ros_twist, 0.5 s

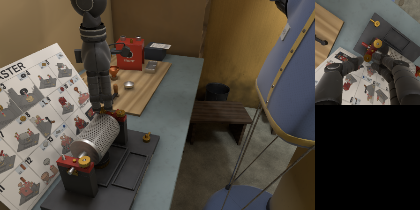R 659 181 959, 0 0 -100, -40 92 -1, 21, tips 0 -22 176, 15 21 178, -15 21 178. Camera 420 673 1293, 13 -83 -55, -98 -18 3

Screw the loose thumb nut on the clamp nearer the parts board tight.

twist: {linear: {x: 0.002, y: 0.002, z: -0.018}, angular: {x: 0.00, y: 0.00, z: 1.69}}
gripper: {position: 0.022}
thumb: {thumb_x: 0.000, thumb_y: 0.000, thumb_z: 0.000}
index: {index_x: 0.000, index_y: 0.000, index_z: 0.000}
middle: {middle_x: 0.000, middle_y: 0.000, middle_z: 0.000}
